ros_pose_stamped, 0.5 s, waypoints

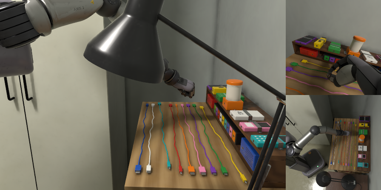R 682 -182 114, 46 35 -82, 60 -80 0, 0, tips 14 34 101, 16 43 101, 6 36 61, -8 34 54. Base. Camera -33 -849 392, 56 78 -28, 81 -59 -1
pose: {position: {x: 0.6817, y: -0.1820, z: 0.1138}, orientation: {x: -0.904, y: -0.303, z: -0.287, w: 0.097}}
gripper: {position: 0.0000}
thumb: {thumb_x: 0.0140, thumb_y: 0.0339, thumb_z: 0.1009}
index: {index_x: 0.0158, index_y: 0.0434, index_z: 0.1013}
middle: {middle_x: 0.0057, middle_y: 0.0362, middle_z: 0.0610}
ring: {ring_x: -0.0082, ring_y: 0.0339, ring_z: 0.0544}
base: {forward: 0.0000, left: 0.0000, turn_left: 0.000}

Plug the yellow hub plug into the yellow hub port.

pose: {position: {x: 0.6831, y: -0.1812, z: 0.1114}, orientation: {x: -0.902, y: -0.302, z: -0.292, w: 0.099}}
gripper: {position: 0.0121}
thumb: {thumb_x: 0.0128, thumb_y: 0.0216, thumb_z: 0.1047}
index: {index_x: 0.0129, index_y: 0.0569, index_z: 0.1055}
middle: {middle_x: 0.0047, middle_y: 0.0362, middle_z: 0.0626}
ring: {ring_x: -0.0083, ring_y: 0.0339, ring_z: 0.0552}
base: {forward: 0.0002, left: 0.0001, turn_left: 0.000}
